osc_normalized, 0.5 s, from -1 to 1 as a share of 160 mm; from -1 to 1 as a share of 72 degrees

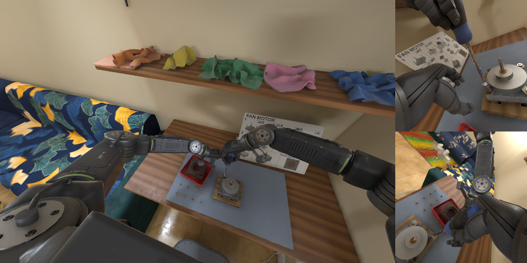R 479 5 250, 0 0 -100, -9 100 0, 21, tips 12 20 104, 20 54 106, 5 52 106, -8 36 47, -18 35 43. L 517 37 127, -8 -32 -94, -58 78 -22, 49, tips 13 -8 104, 20 -70 106, 5 -70 105, -8 -34 55, -18 -33 50. Base. Camera 132 27 754, 66 23 -71, 33 -94 0

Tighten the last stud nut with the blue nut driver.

[-0.001, -0.002, -0.019, -0.003, 0.000, -0.082, 0.85, 0.000, 0.000, 0.000, 0.000, 0.000, 0.000, 0.000, 0.000, 0.000, 0.000, 0.000, 0.000, 0.000, 0.000, 0.000, 0.000, 0.000, 0.000, 0.000, 0.000, 0.000, -0.23, 0.000, 0.000, 0.000, 0.000, 0.000, 0.000, 0.000, 0.000, 0.000, 0.000, 0.000, 0.000, 0.000, 0.000, 0.000, 0.000, 0.000, 0.000]
